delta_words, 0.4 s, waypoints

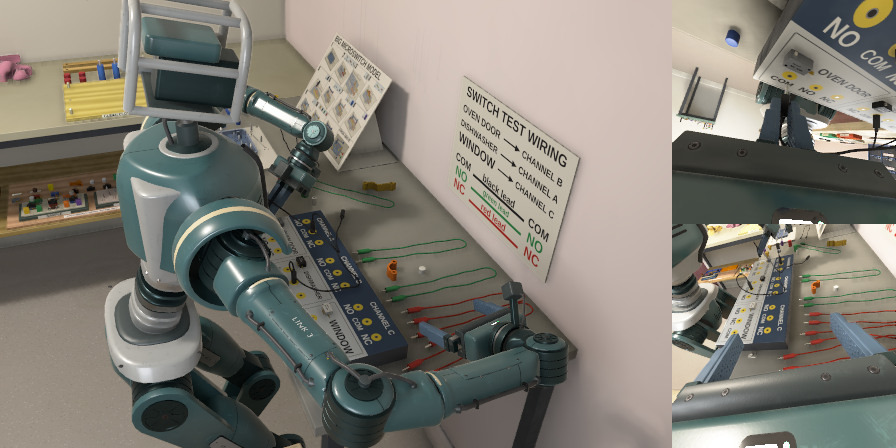R 225 759 822, -48 36 80, 86 0 51, 110. L -134 838 1268, -54 71 -46, 65 0 -76, 11. Base. Camera 1750, 2 57 82, 100 -3 0

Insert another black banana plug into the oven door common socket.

R right 0 L right 1 down 13 near 1 close 11
